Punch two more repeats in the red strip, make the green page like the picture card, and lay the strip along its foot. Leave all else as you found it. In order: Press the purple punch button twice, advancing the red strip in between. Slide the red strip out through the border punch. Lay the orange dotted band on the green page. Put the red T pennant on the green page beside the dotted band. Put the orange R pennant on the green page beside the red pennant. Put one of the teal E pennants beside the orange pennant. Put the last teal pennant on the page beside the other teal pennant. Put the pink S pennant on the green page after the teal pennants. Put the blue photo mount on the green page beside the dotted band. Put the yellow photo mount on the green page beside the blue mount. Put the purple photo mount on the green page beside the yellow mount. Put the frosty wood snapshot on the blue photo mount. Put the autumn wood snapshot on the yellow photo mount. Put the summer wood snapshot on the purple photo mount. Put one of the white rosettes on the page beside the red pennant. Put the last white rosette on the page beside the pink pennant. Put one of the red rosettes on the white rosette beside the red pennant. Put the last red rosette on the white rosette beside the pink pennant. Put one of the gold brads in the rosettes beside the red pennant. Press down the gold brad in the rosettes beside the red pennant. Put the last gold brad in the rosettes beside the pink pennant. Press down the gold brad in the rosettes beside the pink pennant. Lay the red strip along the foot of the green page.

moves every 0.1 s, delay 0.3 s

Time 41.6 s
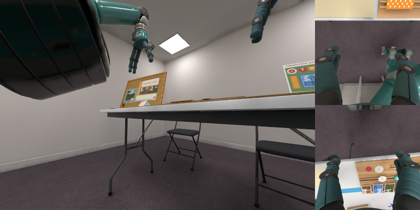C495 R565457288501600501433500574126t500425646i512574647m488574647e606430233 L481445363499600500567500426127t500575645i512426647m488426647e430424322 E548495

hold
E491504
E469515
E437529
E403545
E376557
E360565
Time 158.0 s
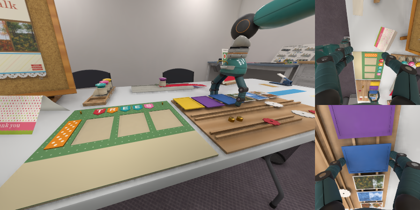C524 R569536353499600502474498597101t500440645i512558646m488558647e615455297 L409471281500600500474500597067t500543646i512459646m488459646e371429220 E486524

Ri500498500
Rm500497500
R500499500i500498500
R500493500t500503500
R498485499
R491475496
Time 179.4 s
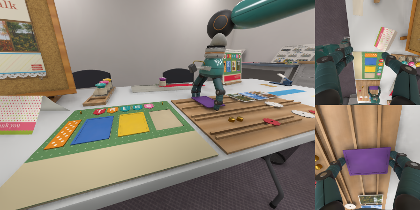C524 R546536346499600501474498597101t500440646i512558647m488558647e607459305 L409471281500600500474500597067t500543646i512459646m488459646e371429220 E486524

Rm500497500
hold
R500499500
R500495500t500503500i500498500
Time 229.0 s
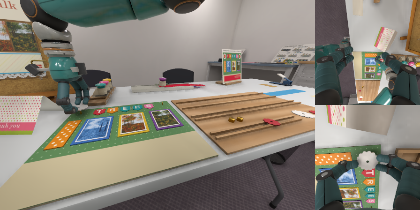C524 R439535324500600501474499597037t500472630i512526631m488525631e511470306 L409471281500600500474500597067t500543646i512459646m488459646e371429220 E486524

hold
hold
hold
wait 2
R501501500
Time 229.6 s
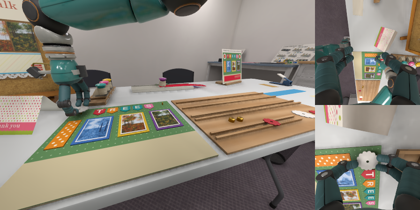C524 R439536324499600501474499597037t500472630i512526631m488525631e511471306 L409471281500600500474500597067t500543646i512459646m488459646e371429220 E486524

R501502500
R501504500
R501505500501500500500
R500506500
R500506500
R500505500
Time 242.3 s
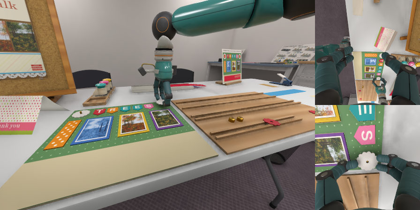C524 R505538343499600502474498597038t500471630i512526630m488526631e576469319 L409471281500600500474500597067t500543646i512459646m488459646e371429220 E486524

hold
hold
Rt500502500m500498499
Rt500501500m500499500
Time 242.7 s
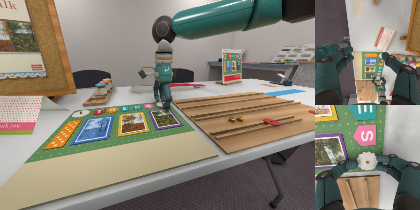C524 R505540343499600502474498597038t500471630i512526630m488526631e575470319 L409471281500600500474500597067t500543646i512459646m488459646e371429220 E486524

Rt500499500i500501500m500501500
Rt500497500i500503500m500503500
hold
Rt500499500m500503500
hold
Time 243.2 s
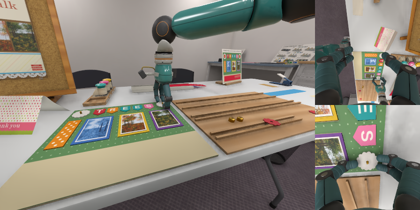C524 R505540343499600502474498597038t500471630i512527630m488526631e575470319 L409471281500600500474500597067t500543646i512459646m488459646e371429220 E486524

hold
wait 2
R500491500t500502499m500499499
R502480499t500504499i500498500m500497499
R511466494t500505500i500497500m500496500
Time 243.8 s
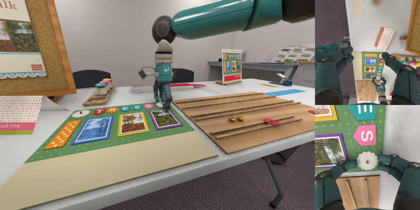C524 R505540343499600502474498597043t500469630i512529631m488530631e575470319 L409471281500600500474500597067t500543646i512459646m488459646e371429220 E486524

R524459488t500501500i500499500m500499500
R540464482t500502499i500498499m500499499e540476486
R552476476499500500500t500498500i500499500m500499500e550477478
R558487472t500501500i500498500m500498500
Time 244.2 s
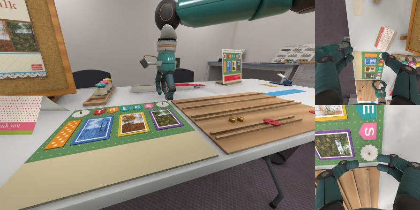C524 R508529341499600503474497597037t500473629i512527630m488527631e578466318 L409471281500600500474500597067t500543646i512459646m488459646e371429220 E486524

R559495471t500501501i500498501m500498501
R560499471t500501500i500499500m500499500
R561500471t500501500i500499500m500499500
R560502471i500498499m500498499
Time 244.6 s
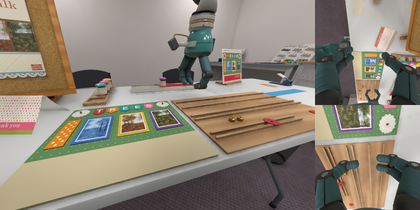C524 R530520331499600503474497597035t500473629i512526630m488526630e599457309 L409471281500600500474500597067t500543646i512459646m488459646e371429220 E486524

R560506471t500499500i500500501m500499500
R556515473t500500501i500499500
R548523477
R533526484t500501500
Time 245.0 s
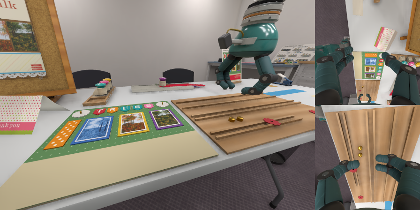C524 R557520318499600503474497596033t500474629i512524630m488524630e621450288 L409471281500600500474500597067t500543646i512459646m488459646e371429220 E486524

R517524492
R506519497
R502513500
R500508501
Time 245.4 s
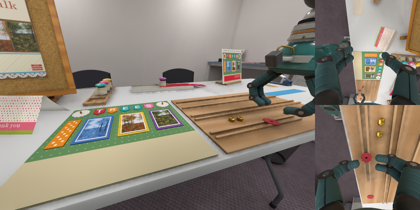C524 R574530310499600502474498596032t500474630i512524630m488524630e630442269 L409470281500600500474500597067t500543646i512459646m488459646e371429220 E486524

R500505500
hold
hold
hold
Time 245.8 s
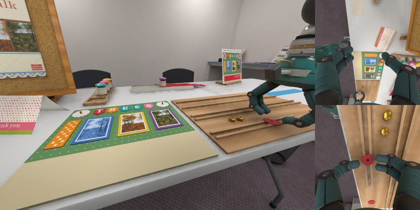C524 R575535310500600502474498596032t500475630i512524630m488524630e630443270 L409471281500600500474500597067t500543646i512459646m488459646e371429220 E486524

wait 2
R500501500
R502503501
R503505501
R501506501
R500506500
R500505500
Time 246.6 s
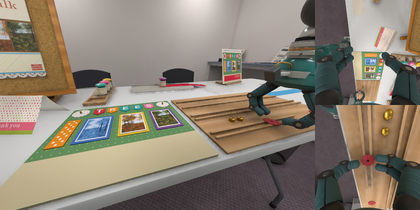C524 R576536310500600502474498596032t500475630i512524630m488524630e630443270 L409471281500600500474500597067t500543646i512459646m488459646e371429220 E486524

hold
hold
hold
Rt500507500i500493500m500493500
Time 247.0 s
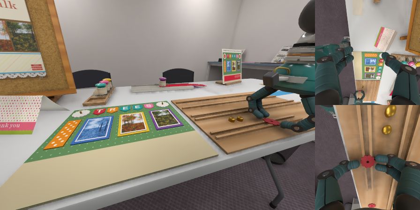C524 R576538310500600502474498596032t500475630i512524630m488524630e630444271 L409471281500600500474500597067t500543646i512459646m488459646e371429220 E486524

Rt500501500i500499500m500499500
Rt500501499i500499499m500499499
Rt500503500i500495500m500495500
Rt500503500i500495500m500495500
Rt500504500
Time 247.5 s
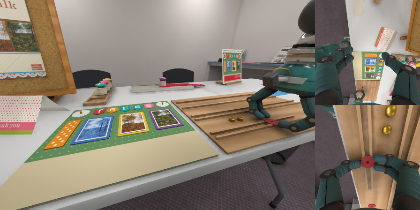C524 R576539310500600502474498596026t500478630i512521630m488521631e630444271 L409471281500600500474500597067t500543646i512459646m488459646e371429220 E486524

Rt500499500i500501500m500500501
Rt500501499i500500499m500499499
hold
Ri500498499m500498499
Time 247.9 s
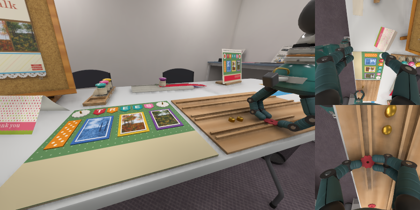C524 R576538310500600502474498596021t500480630i512518630m488518631e630444271 L409471281500600500474500597067t500543646i512459646m488459646e371429220 E486524

Ri500498500
hold
Rt500502500
R500498500m500499500
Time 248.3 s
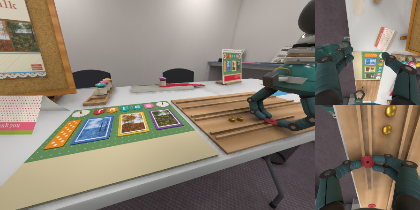C524 R576538310500600502474498596021t500480629i512518630m488518630e630444271 L409471281500600500474500597067t500543646i512459646m488459646e371429220 E486524

R500492500
R498483500
R493473501
R481467503
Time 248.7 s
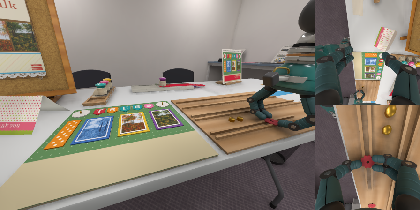C524 R576538310500600502474498596020t500480630i512517630m488517630e630444271 L409471281500600500474500597067t500543646i512459646m488459646e371429220 E486524

R463467504
R449474506499500500500
R440485507e472520557
R437494507
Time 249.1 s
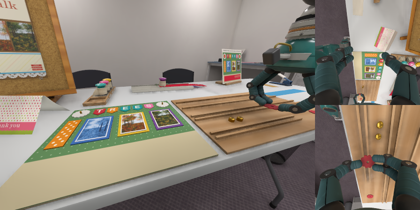C524 R570526311500600502474498597020t500480630i512517630m488517630e630442270 L409470281500600500474500597067t500543646i512459646m488459646e371429220 E486524

R436497507
R435500507500500500500
R435501507
R435501507e438514540
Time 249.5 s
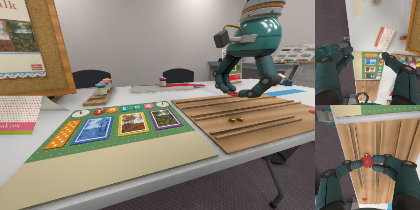C524 R544520313500600501474498597020t500480630i512517630m488517630e619450291 L409471281500600500474500597067t500543646i512459646m488459646e371429220 E486524

R436500507e437509532
R436500507e436508525
R435500507e436506518
R435500507e436504512
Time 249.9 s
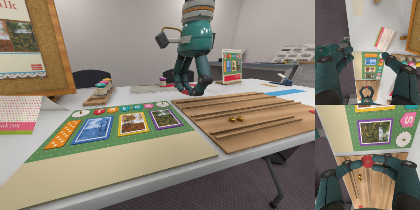C524 R516520316500600501474499597020t500480630i512517630m488517630e594458312 L409471281500600500474500597067t500543646i512459646m488459646e371429220 E486524

R435501507e436503507
R436502506
R435500507
R436501507
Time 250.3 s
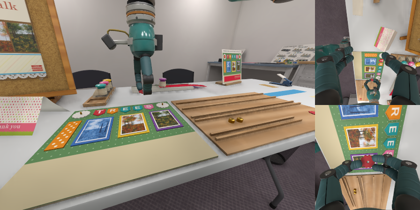C524 R488520319500600501474499597020t500480630i512517630m488517630e566461320 L409471281500600500475500597067t500543646i512459646m488459646e371429219 E486524

R436505507
R440512507
R448520507e446508476
R461525505
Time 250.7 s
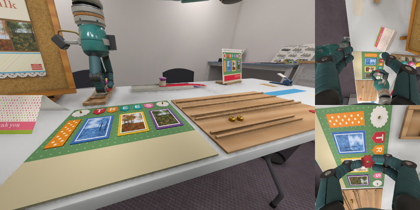C524 R460520321500600501474500597020t500480630i512517630m488517630e538462319 L409470281500600500474500597067t500543646i512459646m488459646e371429220 E486524

R477525504
R490523503
R497516503
R500511501
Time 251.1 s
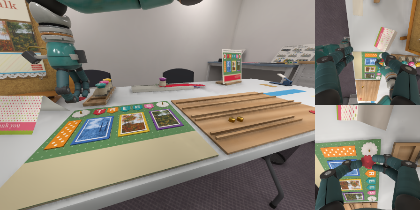C524 R440529323500600500474500597020t500480630i512517630m488517630e515466309 L409471281500600500474500597067t500543646i512459646m488459646e371429220 E486524

R500507500
R500505500
hold
hold
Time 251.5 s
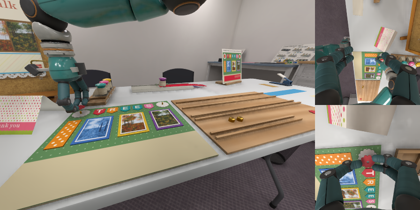C524 R439535324500600501474499597020t500480630i512517630m488517630e511471306 L409471281500600500474500597067t500543646i512459646m488459646e371429220 E486524

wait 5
R500501500
R501502500501500500500
R501504500
R500505500
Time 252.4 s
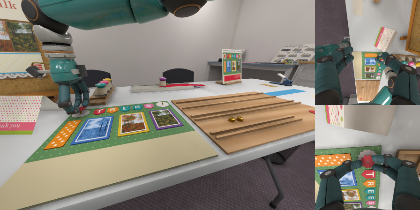C524 R439536324499600501474499597020t500480630i512517630m488517630e511471306 L409471281500600500474500597067t500543646i512459646m488459646e371429220 E486524

R500505500
R500505500
R500504500
hold
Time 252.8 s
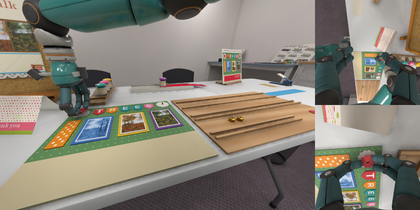C524 R439538324499600502474498597020t500480630i512517630m488517630e512472306 L409471281500600500474500597067t500543646i512459646m488459646e371429220 E486524

hold
Rt500502498i500498499m500499500
Rt500501499i500499499
Rt500499500i500501500m500501500
Rt500498500i500502500m500502500
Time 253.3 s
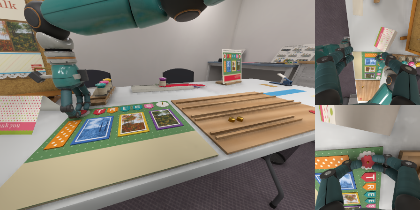C524 R439539324500600502474498597020t500480630i512517630m488517630e512473306 L409471281500600500474500597067t500543646i512459646m488459646e371429220 E486524

Rt500497500i500503500m500503500
Rt500497500i500504500m500504500
hold
hold
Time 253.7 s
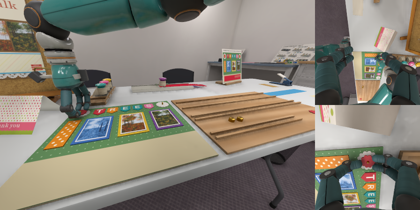C524 R439539324499600502474498597021t500480629i512518630m488518631e512473306 L409471281500600500474500597067t500543646i512459646m488459646e371429220 E486524

hold
hold
R500492500t500498500i500503500m500502500
R503481500
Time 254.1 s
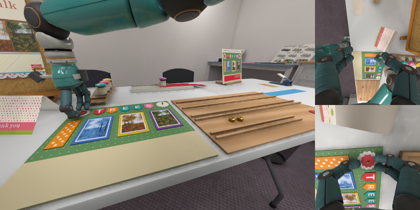C524 R439539324499600502474498597028t500477629i512522630m488522631e512473306 L409471281500600500474500597067t500543646i512459646m488459646e371429220 E486524

R513467500i500502500m500502500
R527460500e531475520
R544465501
R558477500
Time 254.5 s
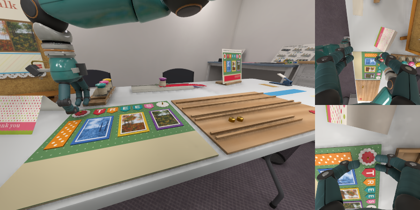C524 R440533324499600502474498597031t500475629i512524630m488523631e513471307 L409471281500600500474500597067t500543646i512459646m488459646e371429220 E486524

R565488500
R567496500e566495514
R567499500
R568500499
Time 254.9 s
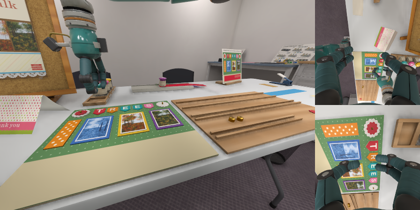C524 R460520324499600503474497597032t500475629i512524630m488524631e532462317 L409470281500600500474500597067t500543646i512459646m488459646e371429220 E486524

R567502499
R567501500
R566500500e563493485
R566500500499500499500e562490479
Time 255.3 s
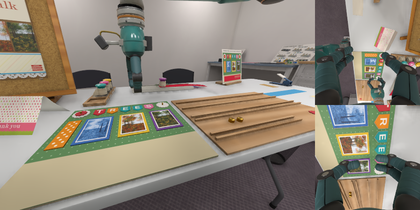C524 R489520324499600503474497597032t500475629i512524630m488524631e560462321 L409471281500600500474500597067t500543646i512459646m488459646e371429219 E486524

R567501500e560489473
R567500500
R566501499
R566499500
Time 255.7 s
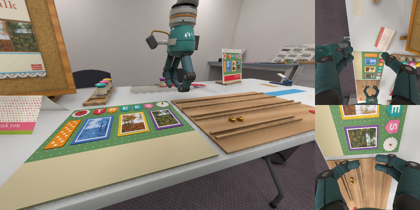C524 R517520324499600503474497597032t500475629i512524630m488524631e589459315 L409471281500600500474500597067t500543646i512459646m488459646e371429220 E486524

R566500500
R566500500
R566500500499500500500
R566499501
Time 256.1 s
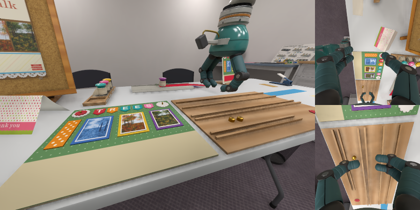C524 R546520324499600503474497596032t500475629i512524630m488524631e613453298 L409470281500600500474500597067t500543646i512459646m488459646e371429220 E486524

R566500501
R565500500
R566500500
R566500501e506488469
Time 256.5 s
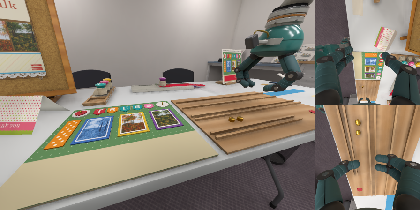C524 R575520324499600502474498596032t500475629i512524630m488524631e627445276 L409470281500600500474500597067t500543646i512459646m488459646e371429220 E486524

R565503501e504493476
R564508500e502495483
R559520499e501499493
R550528500
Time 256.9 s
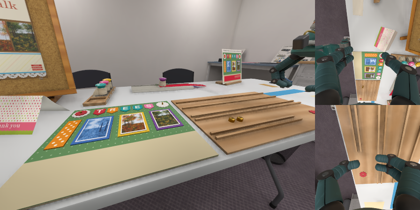C524 R603520325499600501474498597032t500475629i512524630m488524631e632438260 L409471281500600500474500597067t500543646i512459646m488459646e371429220 E486524

R532530500
R515526500
R504518500
R501512500
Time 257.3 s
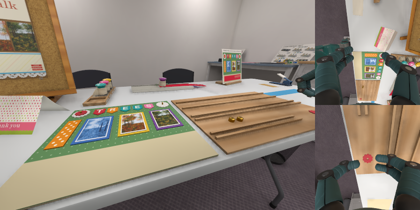C524 R627529325499600501474499596032t500475629i512524630m488524631e632437257 L409471281500600500474500597067t500543646i512459646m488459646e371429220 E486524

R500507500
R500505500
hold
R500501500
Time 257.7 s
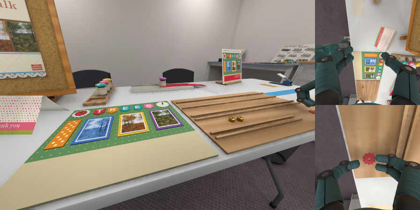C524 R629536325500600501474499596032t500475629i512524630m488524631e632439260 L409471281500600500474500597067t500543646i512459646m488459646e371429220 E486524

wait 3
R500501501
R500503502501501500500
R501504503
R501505502
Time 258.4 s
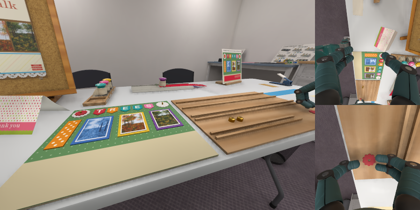C524 R629537325500600501474499596032t500475629i512524630m488524631e632440261 L409471281500600500474500597067t500543646i512459646m488459646e371429220 E486524

R500505501
R500505500
R500503500
hold
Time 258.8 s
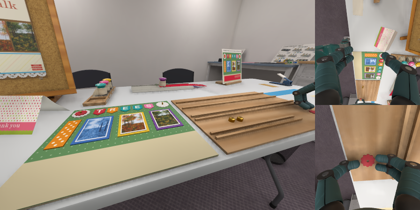C524 R629539326500600502474498597032t500475629i512524630m488524631e632440262 L409471281500600500474500597067t500543646i512459646m488459646e371429220 E486524

R500500500
Rt500499501
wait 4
Rt500508500i500492500m500492500
Rt500501500i500499500m500499500
Rt500502499i500499499m500499499
Rt500501499i500500499m500500499
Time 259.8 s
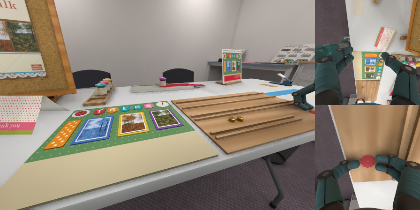C524 R629540326500600502474498597032t500475629i512524630m488524631e632440262 L409471281500600500474500597067t500543646i512459646m488459646e371429220 E486524

Ri500499500
hold
Rt500502501i500498501m500498501
Rt500504501i500496501m500496501
Ri500495501m500496501
Rt500499500i500499500m500500499
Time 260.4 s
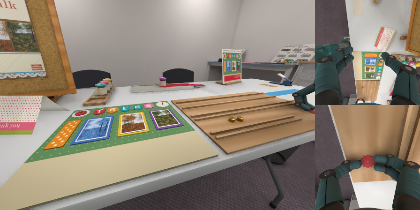C524 R629540326500600502474498597024t500479629i512521630m488521630e632441262 L409471281500600500474500597067t500543646i512459646m488459646e371429220 E486524

Rt500501498i500498498m500499498
Ri500499498
Rt500503499i500498499m500498500
hold
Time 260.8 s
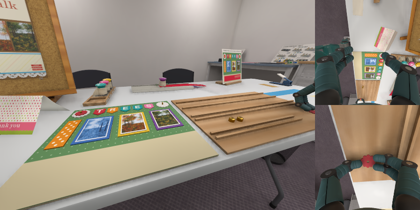C524 R629540326500600502474498597022t500480630i512519632m488519631e632440262 L409471281500600500474500597067t500543646i512459646m488459646e371429220 E486524

hold
R500495500
R499487500
R495475501
R488466502
